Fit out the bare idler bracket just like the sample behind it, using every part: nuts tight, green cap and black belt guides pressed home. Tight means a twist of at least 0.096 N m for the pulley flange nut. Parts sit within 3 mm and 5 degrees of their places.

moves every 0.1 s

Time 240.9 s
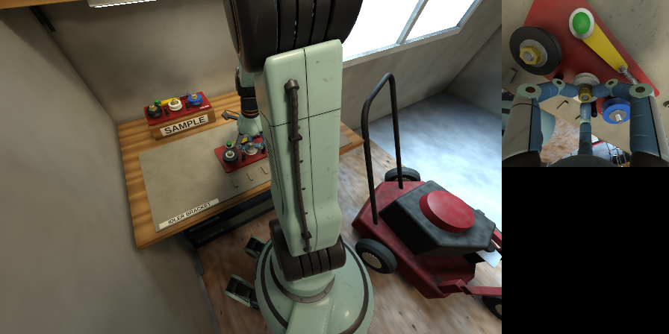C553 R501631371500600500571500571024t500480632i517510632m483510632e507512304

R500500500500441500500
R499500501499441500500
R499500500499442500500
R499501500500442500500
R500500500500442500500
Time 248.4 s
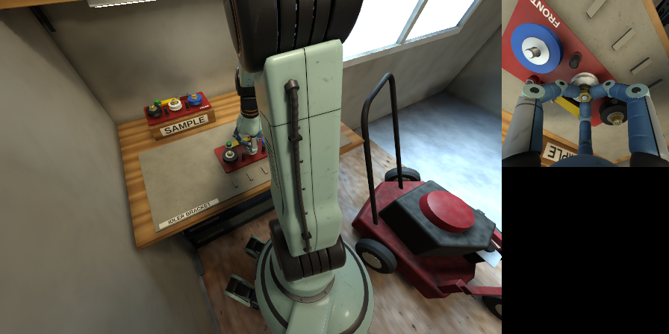C553 R501631371500600500428500431016t500483633i514508633m486508633e507512304

R500500499500498500500i495498500m502499500
R500500500t500503498i497498497m503499497
Rt500506497i494497495m506497495
R500501501500504500500t500508496i491495493m510495493
R500500501500524500500t500507497i492496494m508495495
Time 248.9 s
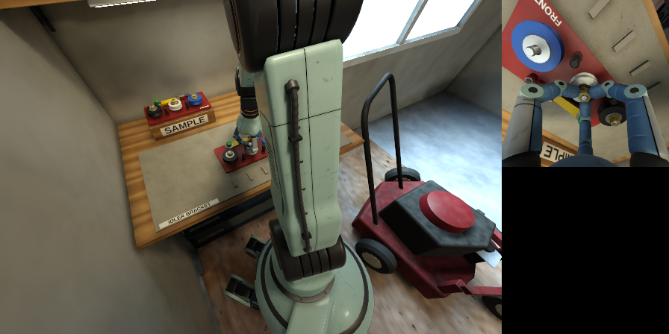C553 R501631371500600500428500431015t500483632i513507633m487508633e507512304

R500500500500546500500t500505498i493496495m506496496
R500500500500557500500t500505497m506495495
R500500500500558500500t500506496i492495493m507494494
R500500501500558500500i491495493m508494494
R500500501500559500500t500507496i490495493m509494493
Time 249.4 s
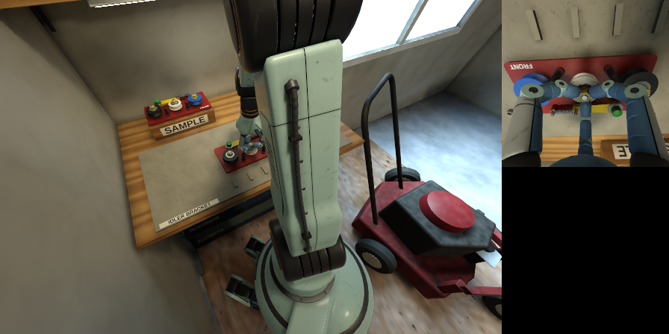C553 R501631371500600500402500522015t500483633i513507633m487508633e507512305

R500500500500559500500
R501500500500559500500
R501500500500559500500
R501500500500559500500
R501500500500558500500
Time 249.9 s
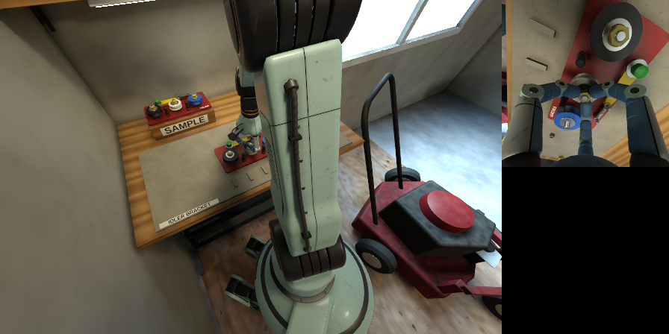C553 R501631371500600500464500593015t500483633i513507633m487508633e507512305

R501500500500559500500
R501500500500559500500
R501500499500558500500
R501501499501559500500
R500501499501558499500
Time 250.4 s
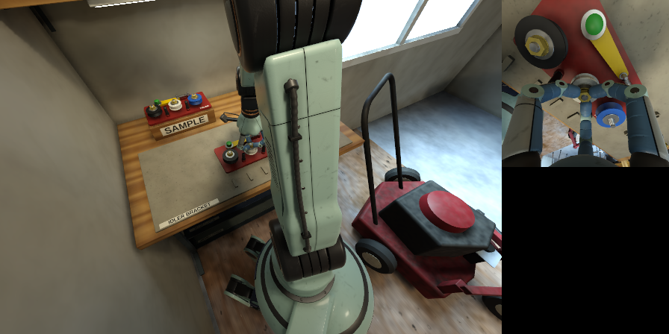C553 R501631371500600500573500568015t500483633i513507633m488508633e507512305

R500500499500560500500
R500500499500558500500
R500500499500557500500
R500500499500558500500
R500500499500559500500
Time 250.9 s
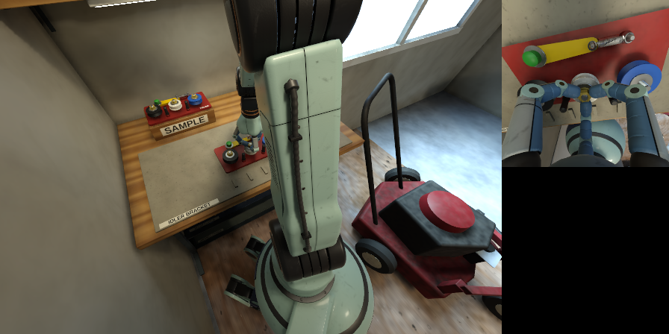C553 R501631371500600500593500464015t500483633i513507633m488508633e507512305

R500500499500557500500
R499500499500559500500
R499500499500554500500t500505497i492497495m506495495
R499500499500533499500t500502499i497499499m502498499
R500499500500513499500t500499500i501501500m499501500
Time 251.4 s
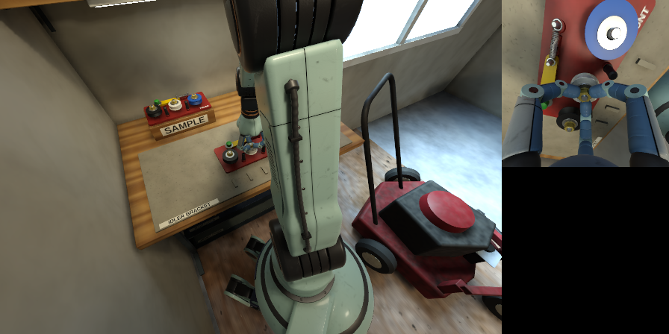C553 R501631371500600500530500405015t500483633i513507633m487508633e507512304

R500499500500502500500t500497500i503502500m497502500
Rt500495500i504503500m496503500
Rt500496500i505503500m496502500
Rt500499500i503502500m497501500
R500500500500496500500
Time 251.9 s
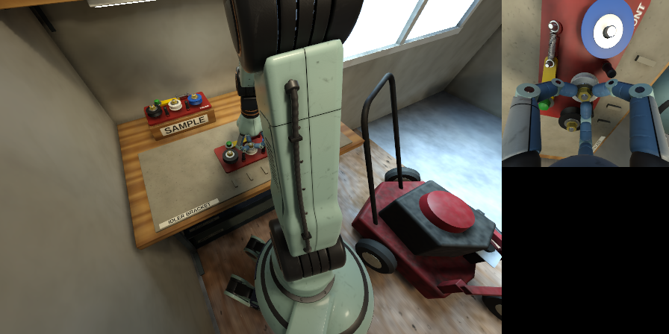C553 R501631371500600500525500403025t500479633i518510633m483511633e507512304

R500500500500477500500
R500500500500456500500
R500500500500446500500
R500500500500443500500
R500500500500444500500
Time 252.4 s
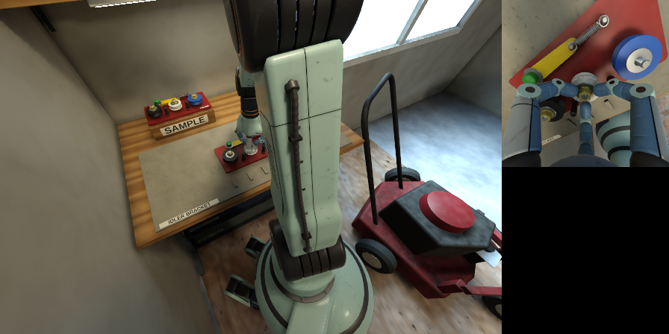C553 R501631371500600500585500447025t500479633i518511633m483511633e507512304

R500500501500445500500
R500500501500444500500
R500500501499444500500
R500500500499443500500
R500500500500445500500
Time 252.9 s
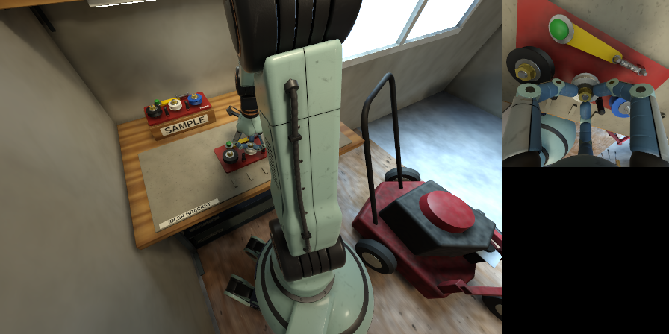C553 R501631371500600500589500546025t500479633i518511633m483511633e507512305

R500500500500444500500
R500500500500443500500
R500500501500443500500
R499500501499444500500
R499500500499443500500
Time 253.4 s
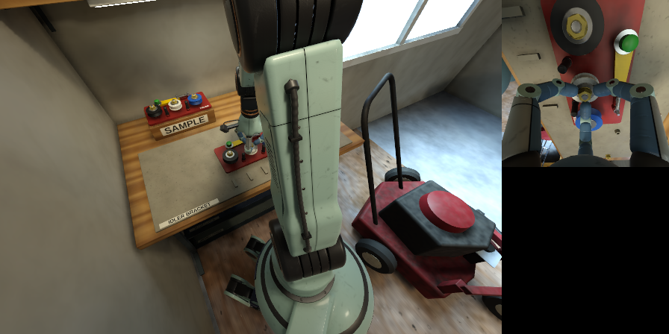C553 R501631371500600500505500600025t500479633i518511633m482511633e507512305

R499500500500443500500
R500500500500445500500
R500500499500444500500t500506500i495497500m505497500
R500500499500444500500
R500500500500447500500i495497499
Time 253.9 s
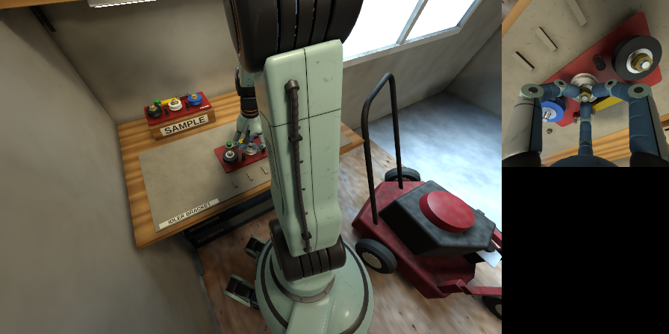C553 R501631371500600500416500554019t500483633i515509634m485509633e507512304

R500500500500466500500t500499499i495497499m501499499
Ri495497499
Rt500501499i498499499m502498499
Rt500504498i496498496m505497497
R500500500500504500500t500505498i495497495m507496496
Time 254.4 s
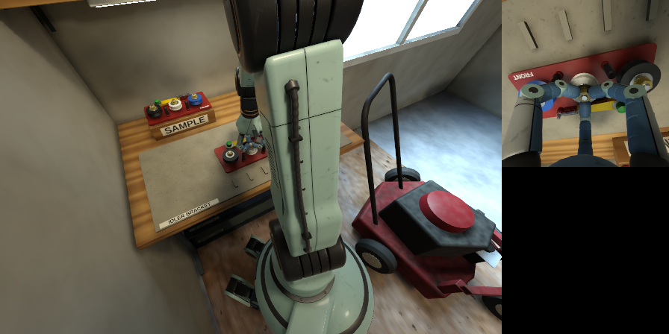C553 R501631371500600500404500527015t500483632i512507633m486508633e507512304

R500500500500524500500t500507496i491495493m510494493
R500500500500545500500t500510494i486493489m515491489
R500500500500555500500t500512492i484492487m517489486
R501500500500556500500t500513491i483491486m519488484
R501500500500556500500t500514490i482489484m519488483
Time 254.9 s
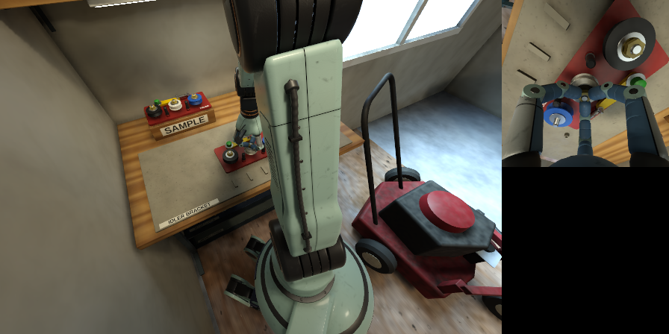C553 R501631371500600500450500586012t500485632i511508632m487506632e507512304

R501500500500557500500t500514490i482488483m521489482
R501500500500558500500
R501500500500558501500
R501500500500558501500
R501500499500556500500
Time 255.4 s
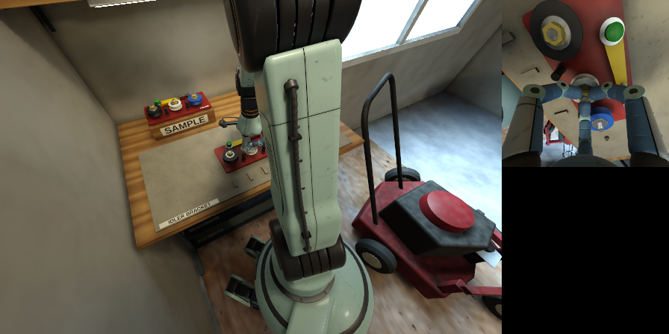C553 R501631371500600500551500586012t500485631i510508632m487506632e507512305

R501500499500544500500
R501500499500532500500
R501500499500526500500
R500500499500524500500
R500500499500525500500
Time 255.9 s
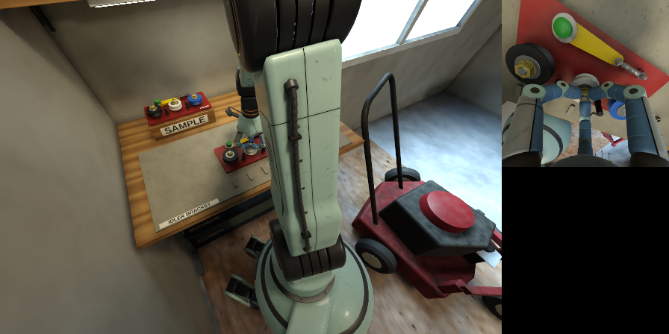C553 R501631371500600500592500539012t500485632i511507632m488507632e507512305

R500500499500524500500
R500500499500518500500i482487483m521490482
R500500499500512500500
R500500500500509500500
R500500500500499500500
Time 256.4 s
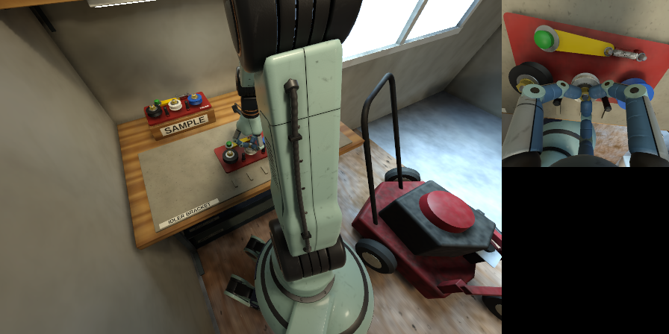C553 R501631371500600499600500509013t500485632i513507632m489508632e507512305

hold
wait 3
Rt500512492i484491488m516491487
R500499500t500504497i494497496m506497496
R500499500501500500500t500499500i501500500m499500500
R500498500t500497500i503502500m497502500
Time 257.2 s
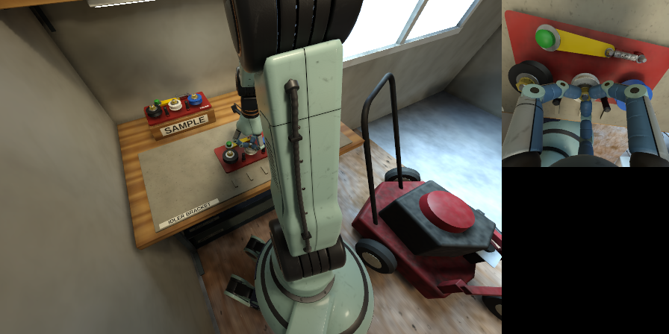C553 R501631371500600500599500514014t500484632i513507633m488508633e507512304

R500495500t500495500i505503500m495503500
R502491501t500494500i505503500m494503500
R508485506500498500500t500497500i503502500m496501500
R517482513500495500500t500495500i504503500m495502500
R528486522499486500500i504502500m496502500
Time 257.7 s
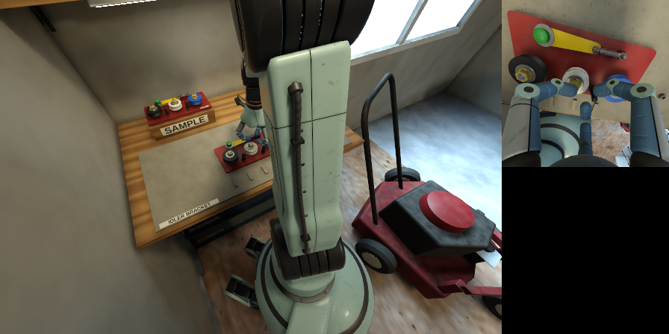C553 R506624375500600500598500520028t500477632i519511632m481511633e509511303

R538494529499476500500
R542501532500467499500i502501500m498501500
R542504532501461499500
R539505530500459500500
R538505529500457500500
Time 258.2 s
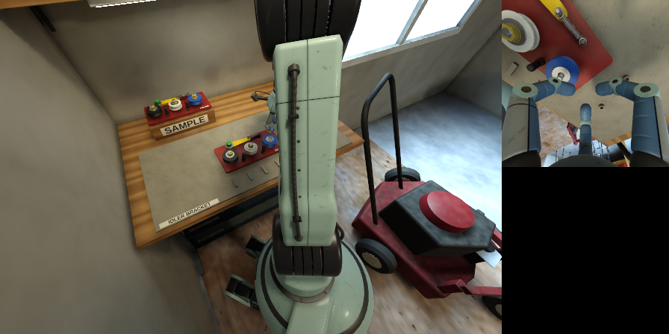C553 R528625391499600499565501576034t500475632i522512632m479513633e515516317

R536505528501457499500
R534504526501457499500
R533504525500458499500
R533504525500458500500
R534504526500457500500
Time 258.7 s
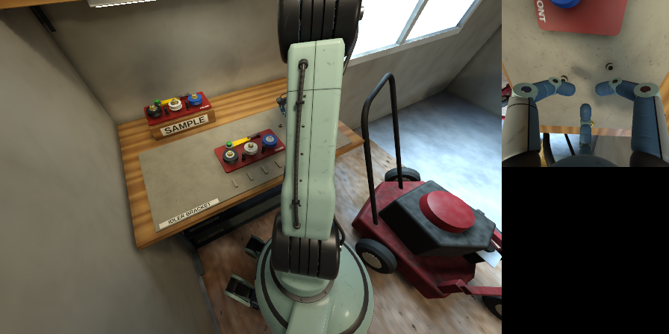C553 R547627405499600499491501600034t500475632i522512632m479513633e523523331

R535504526501457500500
R536505528501456499500
R537505529500457499500
R541507531500459499500
R541510531501463500500
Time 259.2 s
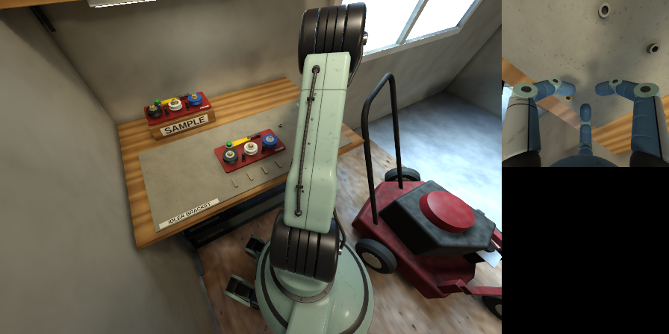C553 R568630421500600499423500564034t500475632i522512632m479513633e536535344

R536516527501470500500
R527520520500479500500
R514517511500489499500
R504510504501496499500
R499504501
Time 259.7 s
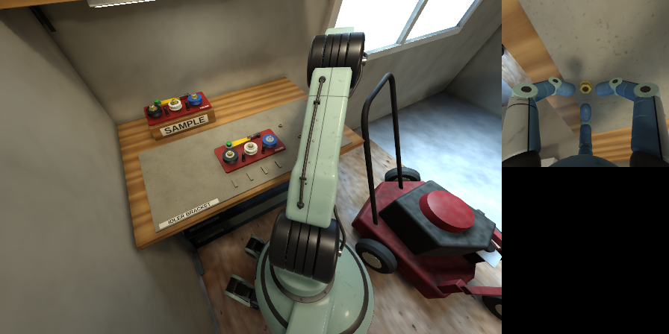C553 R578637428500600500409500541034t500475632i522512632m479513633e544548353

R499501500
hold
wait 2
R500505500500499500500
R500510500500498500500
R500512500
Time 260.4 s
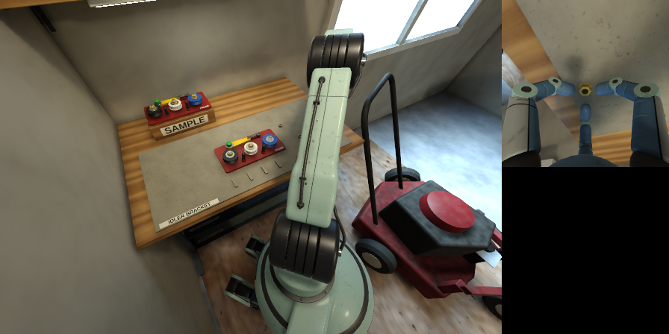C553 R578640428500600500408500540034t500475632i522512632m479513633e544548353

R500511500t500504500i497498500m503498500
R500509500t500503500i497499499m503498499
R500507500t500503500i497498500m503498500
Ri497499499m502498499
Rt500504498i495497497m505497497
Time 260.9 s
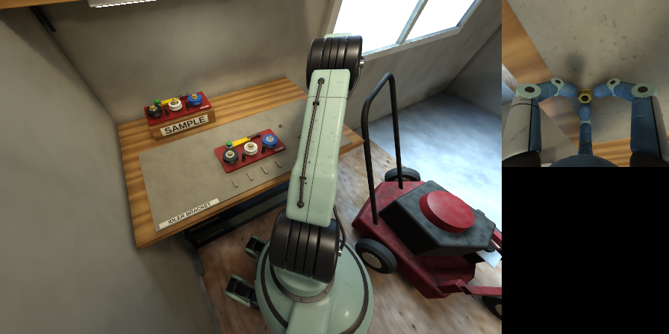C553 R578643428500600500408500539026t500479632i518511632m482511632e545549354

Rt500506497i492495495m508495495
hold
Rt500504499i495497498m505497498
Rt500504499m505497498
Ri495497498
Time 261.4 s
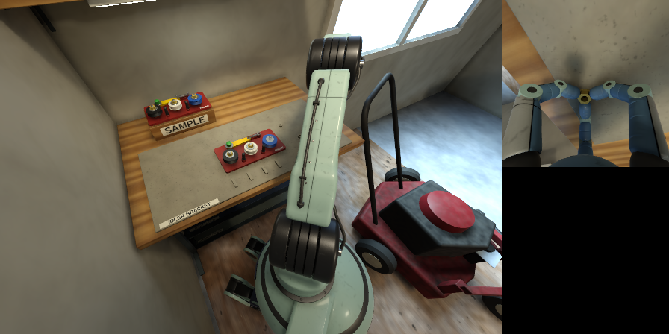C553 R578644428500600500408500539017t500483630i514508629m486508630e544550354

hold
Rt500505498
hold
R500498500m506497497
R498493498
R492487494500498500500
R485484488500495500500
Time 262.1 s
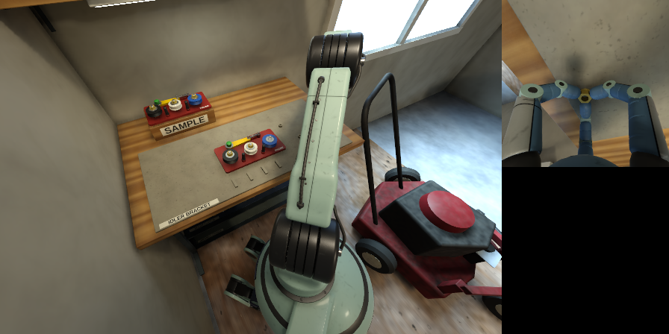C553 R577642427500600500408500539016t500483631i514508630m487508630e543547352

R477483481500488500500
R470483474500481500500
R465485471500474500500
R463488469499468500500
R462489468499464500500
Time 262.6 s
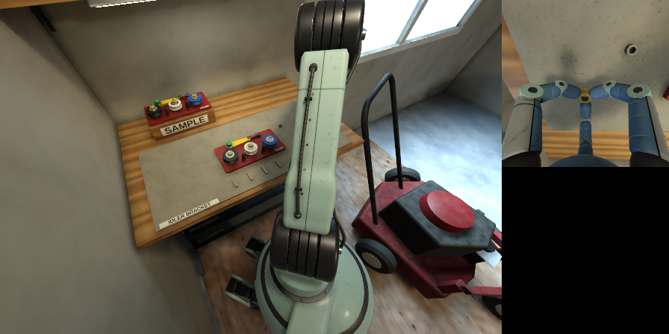C553 R560633413501600501400501500016t500483631i514508630m487508630e532531340

R461489468499462501500
R463489469499461501500
R463489469499460500500
R462488469499461500500
R461488468499463500500
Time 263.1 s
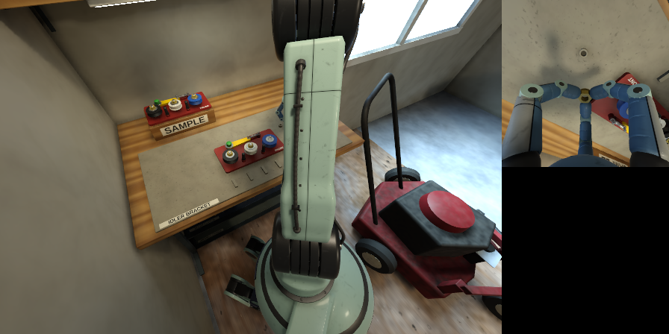C553 R539627396500600500425501434016t500483631i514508630m487508630e520519324

R461489467499467501500
R462491468499471501500
R468495473500479500500
R474500479500487500500
R486503488499494501500
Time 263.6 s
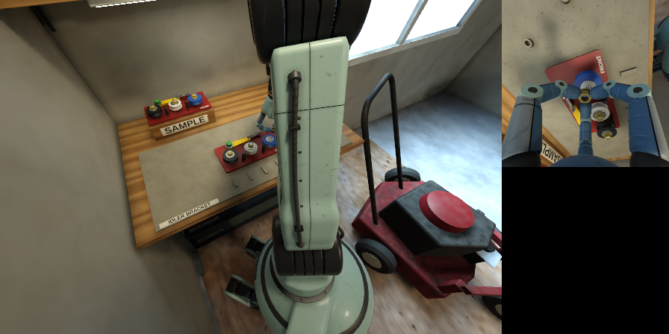C553 R522623382501600501461501408016t500483631i514508630m487508630e512513309

R495505496499498501500
hold
R500501501
hold
hold
Ri494497496
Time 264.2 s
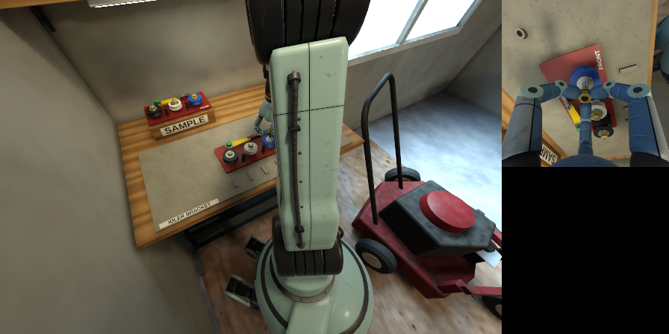C553 R519625380500600500464500407016t500483631i514508630m487508630e512513309

hold
hold
R500501500
R501504500500499500500
R501506500
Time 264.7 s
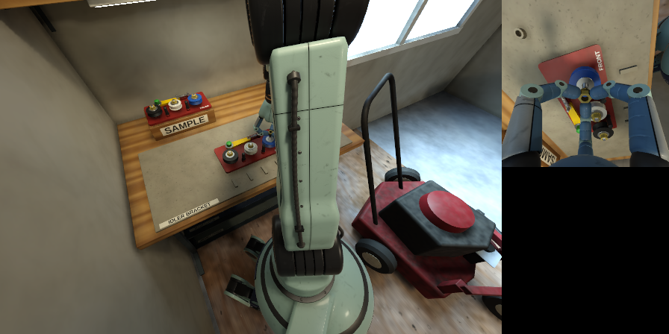C553 R520626380500600500465500406016t500483631i514508630m487508630e512513309

R501506500500499500500
R500505500
R500504500
R500504500
R500504500
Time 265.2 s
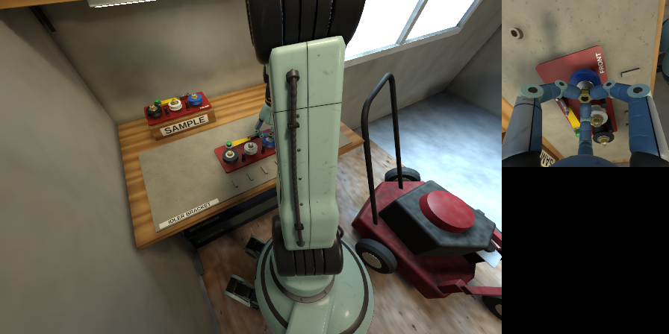C553 R520628380500600500466500406016t500483631i514508630m487508630e512514311

R500504500
R500505500
R500505500
R500505500
hold
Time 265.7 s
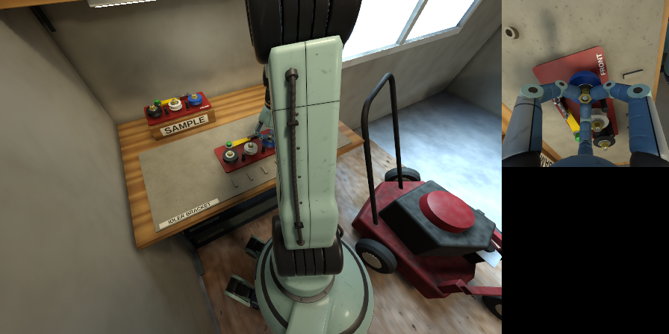C553 R520630380500600500466500406016t500484631i514508630m486508631e512514312

R500501500
R500500500
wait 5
R500500500500523500500
R500501500500547500500
R500501500500556500500
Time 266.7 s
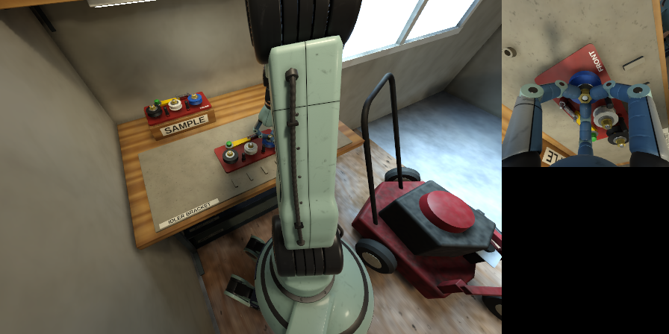C553 R520630380500600500445500417016t500484631i514508630m486508631e512514312

R500501500500555500500
R500501500500556500500
R500501500500557500500
R500501501500557500500
R500501501500556500500
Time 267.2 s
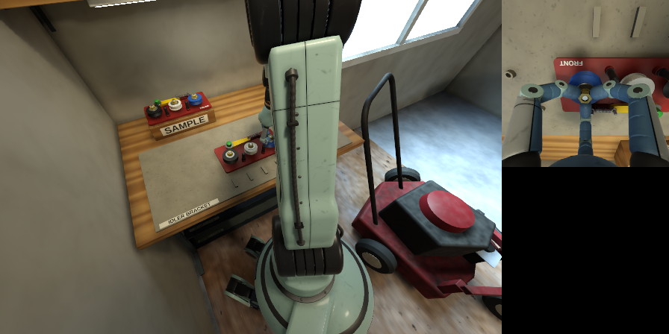C553 R520631380500600500401500516016t500484631i514508630m487508631e512514312

R500501501500557500500
R500501501500557500500
R500501501500557500500
R500501500500557500500
R500501500500556500500
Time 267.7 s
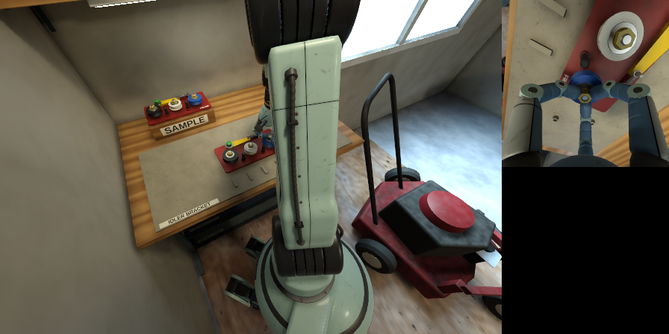C553 R520631381500600500466500594016t500483631i514508630m487508631e512514313

R500501501501556500500
R500501501501556500500
R500501500500557500500
R501501500500557501500t500503498i494498497m506496495
R501501500501556500500
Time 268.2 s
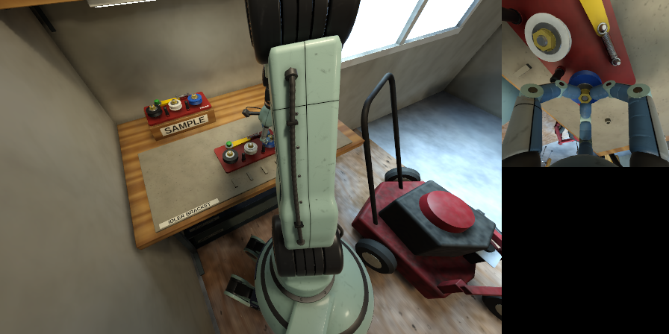C553 R520631381500600500564500577016t500483631i514508630m487508630e512514313

R500501500500557500500
R500501500500555500500
R500500500500557500500
R500500500500556500500
R500501500500556500500
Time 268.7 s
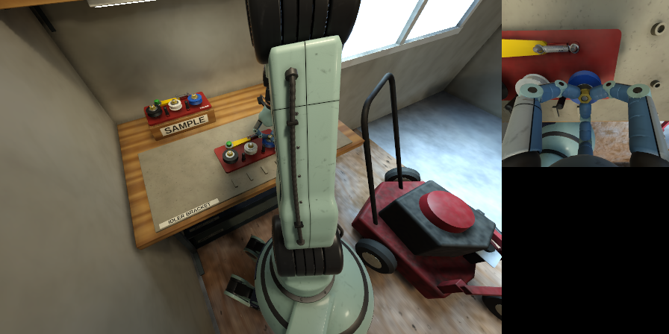C553 R520631381500600500598500482016t500483631i513508630m486508630e512514313

R500501500500557500500
R500500500500557500500
R500500500500556499500
R500501500500555499500m507497495
R500500500500553500500t500503499i496498498m505498497
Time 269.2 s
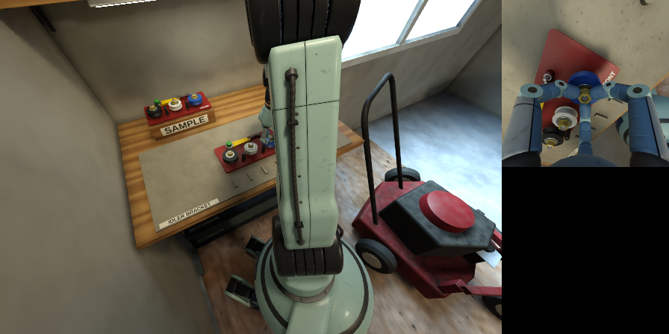C553 R520631380500600500534500406016t500483631i513508630m486508630e512514313

R500500500500534500500t500501500i499499499m502499499
R500500501500512500500t500499500i501501500m499500500
Rt500498500m498501500
Ri501501500
hold
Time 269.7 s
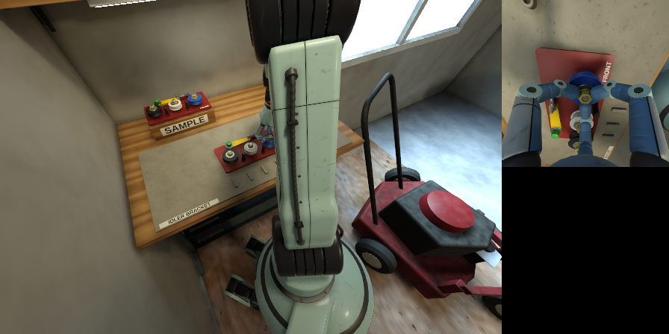C553 R520631381500600500504500400018t500482631i514509630m485509630e512514313

Rt500499500i501500500
R500499499500496500500t500499500i502501501m499501501
R500499499500476500500t500498501i502501502m498501502
R500500499500454500500i502501502
R500500500500444500500t500499501
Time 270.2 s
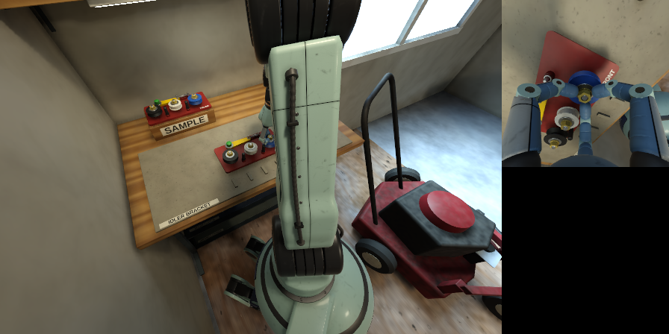C553 R520631380500600500539500408023t500480632i516510632m483510632e512514312

R501500501500442500500i501500501
R501500501500441500500
R500500500500441500500
R500500500500441500500
R500500500500442500500
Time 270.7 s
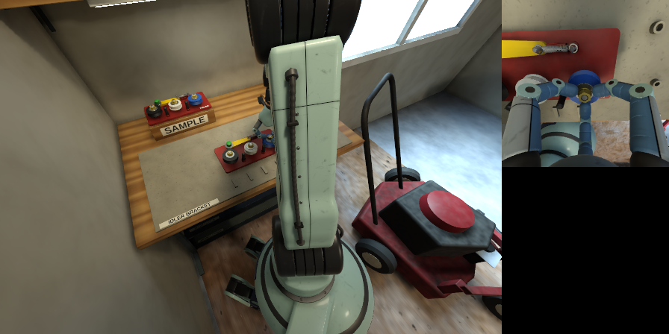C553 R520631380500600500600500503024t500479632i517510633m483510632e512514312

R500500501500442500500
R500500501500442500500
R500500501499442500500
R500500500499442500500
R499500500500441500500
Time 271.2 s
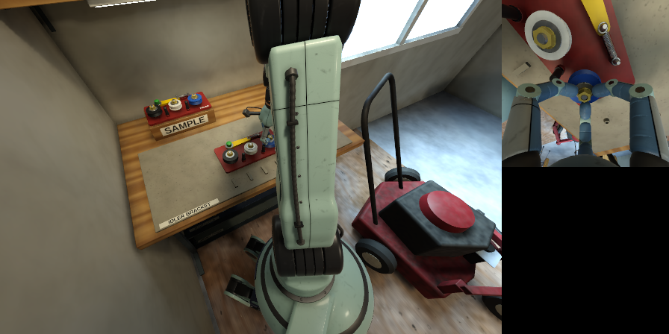C553 R520631381500600500545500589024t500479632i517510633m483510632e512514313

R499500500500441500500
R499500500500441500500
R500500500500441500500
R500500500500443500500
R500500500500443500500
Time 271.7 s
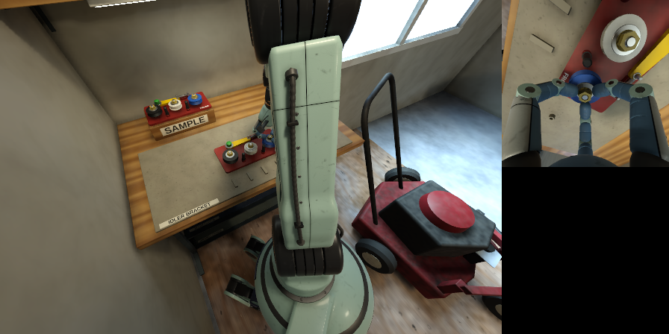C553 R520631381500600500442500581024t500479632i517510633m483510632e512514313

R499500500500441500500
R500500499500440499500
R500500499500441499500
R500500499499443500500t500505500i496497500m504498500
R500500500499442500500
